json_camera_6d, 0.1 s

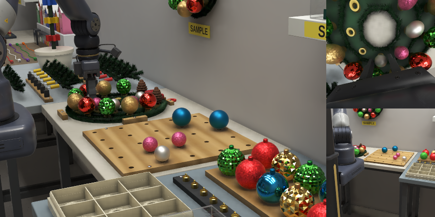R -217 -33 1653, 4 96 27, 27 25 -93, 42. Base. Camera 423, -4 -96 -26
{"arm": {"position": [-0.217, -0.033, 1.653], "rotation": [0.963, -0.110, 0.245, 0.265, 0.245, -0.932], "gripper": 0.042}, "base": [0.000, 0.000, 0.000]}

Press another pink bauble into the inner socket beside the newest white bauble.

{"arm": {"position": [-0.218, -0.033, 1.653], "rotation": [0.963, -0.110, 0.245, 0.266, 0.245, -0.933], "gripper": 0.049}, "base": [0.000, 0.000, 0.000]}
